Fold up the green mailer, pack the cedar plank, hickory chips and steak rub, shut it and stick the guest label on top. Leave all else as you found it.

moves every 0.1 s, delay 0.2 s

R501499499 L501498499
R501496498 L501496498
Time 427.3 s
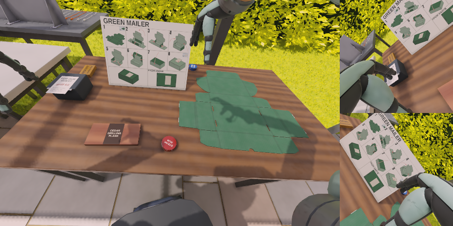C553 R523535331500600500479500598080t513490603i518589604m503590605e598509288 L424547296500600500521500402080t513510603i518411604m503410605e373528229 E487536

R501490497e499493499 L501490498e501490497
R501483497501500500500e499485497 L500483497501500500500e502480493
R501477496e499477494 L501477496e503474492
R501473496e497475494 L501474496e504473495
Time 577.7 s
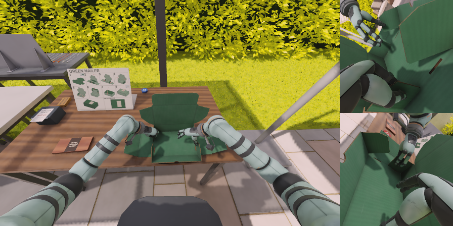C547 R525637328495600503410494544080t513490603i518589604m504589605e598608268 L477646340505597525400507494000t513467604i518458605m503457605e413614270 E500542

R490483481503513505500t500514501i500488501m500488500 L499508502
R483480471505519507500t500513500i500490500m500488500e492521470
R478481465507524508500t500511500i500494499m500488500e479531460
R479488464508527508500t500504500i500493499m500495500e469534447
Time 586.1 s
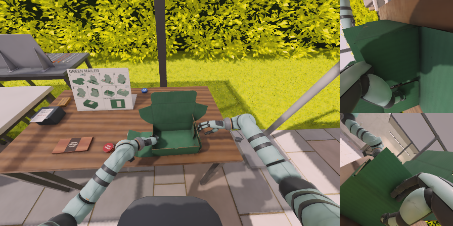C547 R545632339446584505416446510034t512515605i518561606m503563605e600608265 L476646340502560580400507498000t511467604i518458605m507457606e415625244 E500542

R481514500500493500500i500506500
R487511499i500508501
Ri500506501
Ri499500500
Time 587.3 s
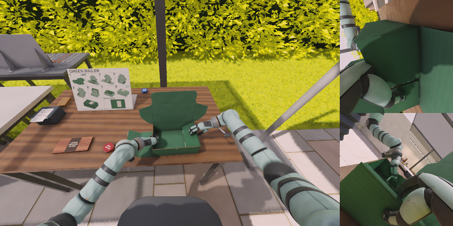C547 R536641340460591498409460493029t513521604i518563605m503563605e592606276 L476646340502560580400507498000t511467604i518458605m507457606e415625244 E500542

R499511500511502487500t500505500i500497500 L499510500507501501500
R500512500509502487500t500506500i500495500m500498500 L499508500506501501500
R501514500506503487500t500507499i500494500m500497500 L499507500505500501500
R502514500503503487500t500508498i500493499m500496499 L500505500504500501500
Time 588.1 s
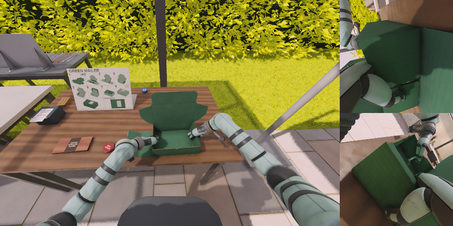C547 R537651340496598517400497493016t513528603i518556604m504558604e594607273 L477646339503562578400507498000t511467604i518458605m507457606e415624244 E500542

Rt501510497i500495499m500497500 L500499500501500500500
R499500499500500499500t501511496i500494498m500496499 L500499500
R499500499t501511496i499494498m500496499
R500500499500501499500t501512496i499494498
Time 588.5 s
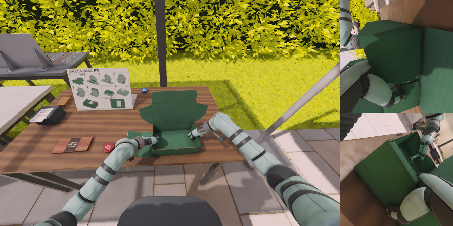C547 R538651340499598517400500493009t513531602i518552603m504554604e594607272 L477646339503563578400507498000t511467604i518458605m507457606e415624244 E500542

Rt501512496i499494499m500497500 L500499499
Rt502513495i500493498m500497499
R500500499500500500500t502515494i500491497m500496498
Rt502516493i500490496m500495498
Rt502517493i500489496
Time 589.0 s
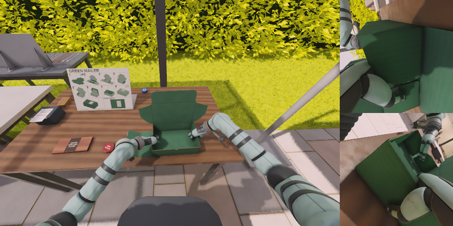C547 R538651340501598517400502493004t513533602i517550604m503551603e595607273 L477646339503562578400507498000t511467604i518458605m507457606e415624244 E500542

Rt502518492m500494498
Rt502519492i499488496
Rt503520491i499487495m501493497
Rt503521490i499486495m501492497 L500499499
L500499498
hold
R500501499
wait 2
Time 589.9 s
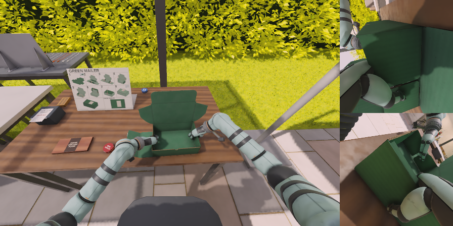C547 R538651340501598517400502493003t512533603i517549604m504550604e595607273 L477646339503562578400507498000t511467604i518458605m507457606e416624244 E500542

R500503498506500500500t502519492i499488496e498508490
R500505498512500500500t502516493i500490496m500494497
R500506497514501501500t502515494i500491496
R501508497514501501500t502514495i500493498m500495498
R501510498514500500500t502515494i499493497m500497499
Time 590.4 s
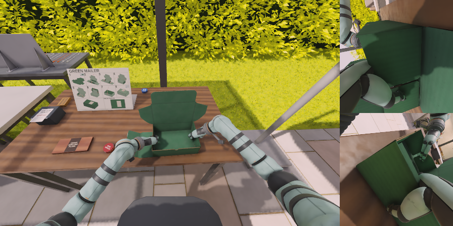C547 R538651340501596528400502494004t512533603i518549604m504550604e595609269 L477646339503562578400507498000t511467604i518458605m507457606e416624244 E500542

R502512498514500500500i499494498
R502512498511499501500t502515494 L501499500500500501500
R503513498508499502500t501512496i500496499m500499500
R503513499t500504499i500499500
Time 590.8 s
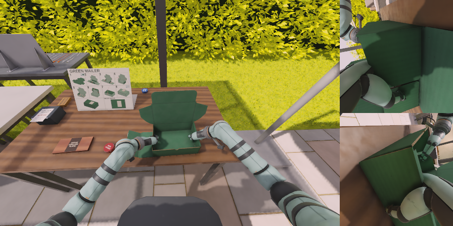C547 R538651341502590543400505496005t513531604i517548604m504549604e596613263 L477646340503562578400508498000t511467604i518458605m507457606e416624245 E500542

Rt499500500i500501500m500501500
R503513499506498502500t500499500i500502500m500502500
R504512499507498502500i500502500
R504512499i500501500m500501500
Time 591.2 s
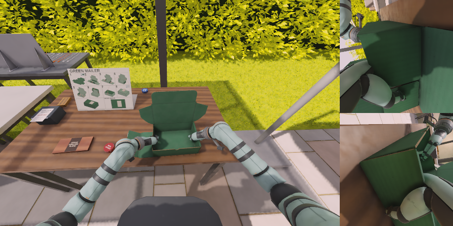C547 R538652340503589545400505497008t512528604i517548604m504549604e596614262 L477646339503563578400507498000t511467604i518458605m507457606e416624245 E500542

R504513499506498503500i500499500
R504513498507498503500
Rt500502499
hold
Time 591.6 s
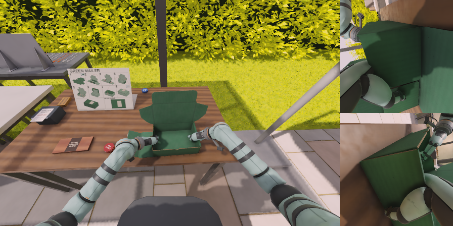C547 R538652341502588547400504496010t513527604i517549604m504551604e596614261 L477646339503563578400507498000t511467604i518458605m507457606e417624245 E500542

Rt500503499
Rt500503499
Rt500504499
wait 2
R505511499 L504502501503495503500
R505509499t500505499 L505505501504491506500
L505506501504489508500
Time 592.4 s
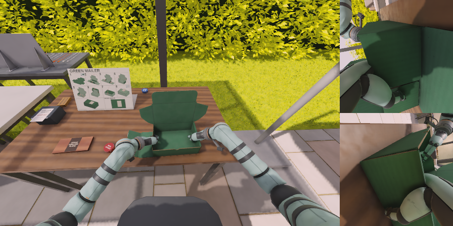C547 R538652340502588547400505496010t513527604i517548604m504551604e596614261 L477646340502562578400507497000t511467604i518458605m507457606e417624245 E500542

R505509499 L504508501505490509500t504479491i498513494m497508496
Rt500505498 L502507501503493506500t501492498i499504499m499503499e515504491
R504509499 Lt501500500i500499500m501499500e499500499
L500503502500500501500t501500500i500498500m502498500
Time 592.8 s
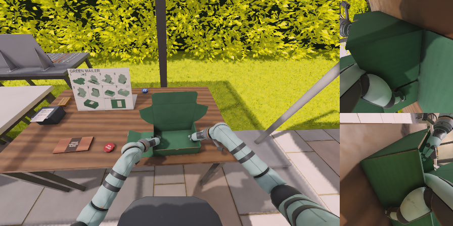C547 R538651341503588548400505496009t513527604i517548604m504551604e596614261 L478647340485558580402498483000t510468604i518459605m506457606e429628239 E500542

L500501502499501500500t501500499i500497500m501498500e490498505
L500499502499501500500t501501499i500497500m501498500e489498506
Rt499506498 L500496502498501500500t502505499i500491500m501492500
Rt499507498 L500495501498501499500t503511500i500488500m498491500
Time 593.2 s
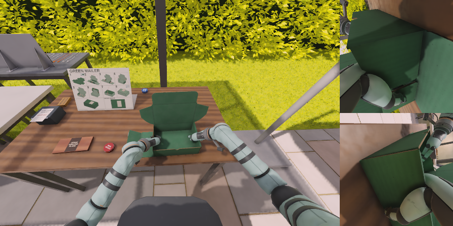C547 R538651340502588548400505496010t513527604i517548604m504551604e596614260 L478647340484561578402497482002t510470604i518457605m508455606e428628241 E500542

L501495501497502498500t503505501i500494501m498497500
L500493501495502498500t501506501i500493501m497496499
L499488499493502498500t500504501i500494501m499494499
L499479496487503496500t500503500i500494500m498494499
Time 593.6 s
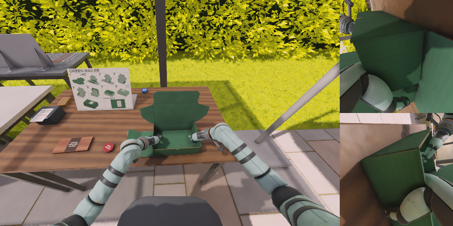C547 R538651340502588548400504496009t514528604i517549604m504551604e596614260 L477645339487565575401498484017t513478604i518448605m506448606e424627243 E500542

L498470493481503494500t500501500
Rt498506499 L497465492479503493500t500499500m498499500
L495466492479503492500t500501500i500498500m499498500e488487530
L487474493480496490500t500504500i500496500m499495500
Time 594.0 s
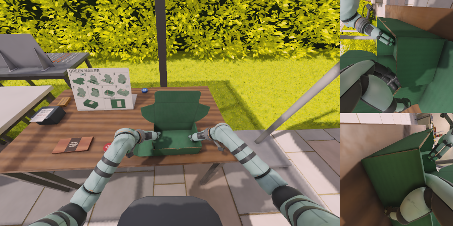C547 R538651340501588548400504495009t514528604i517549604m504551604e596614260 L476636337495580560401502488026t513481605i518441605m504442605e421624251 E500542

Rt498507498i500499499 L477483494481488487500
L468490494483482485500m500497500
L463495495484479484500e484500481
L461497495484477484500e487501478
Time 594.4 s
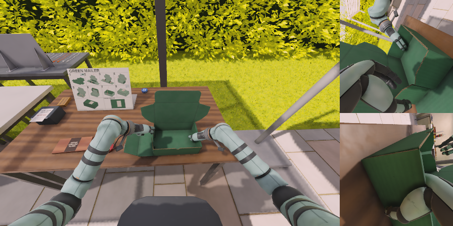C547 R538651340501588548400503495008t513528604i517549604m504551604e596614260 L469626333505594535404514476033t513484605i518438606m503437605e414620258 E500542

L461498495484476484500e487500478
Ri500499500 L463498495485476485500e487499478
L464500495485476485500e490499478
L469506495486475486500e497503477
